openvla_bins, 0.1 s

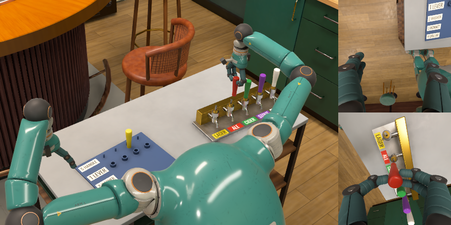R 279 -127 1975, -4 78 62, -35 -59 72, 18, tips 0 -19 129, 12 16 131, -12 17 131. L -359 181 1409, -3 78 62, 87 -29 40, 126, tips 0 75 145, 12 -74 147, -12 -74 147. Base. Camera 1335, 4 -78 -62

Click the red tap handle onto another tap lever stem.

126 131 128 131 128 128 7 128 129 128 128 126 127 128 127 126 128 128 128 128 128 128 255 128 128 128 128 128 128 128 128 128 128 128 128
